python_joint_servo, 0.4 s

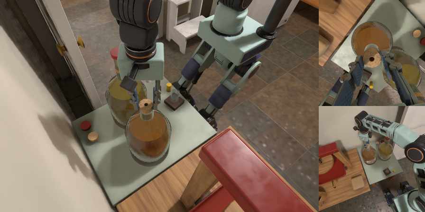R joints -7 39 22 67 -14 77 -28, 587 199 336, 0 1 -100, 83 -56 -1, 40. Torso joints 327. Base. Camera 744 484 790, -33 -46 -83, -82 57 1
arm.servo_j([-0.118, 0.672, 0.388, 1.173, -0.237, 1.340, -0.488])
arm.gripper.move(0.040)
torso.move(0.327)
base.move(0.000, 0.000, 0.000)

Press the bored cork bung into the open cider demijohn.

arm.servo_j([-0.119, 0.673, 0.385, 1.192, -0.242, 1.318, -0.483])
arm.gripper.move(0.031)
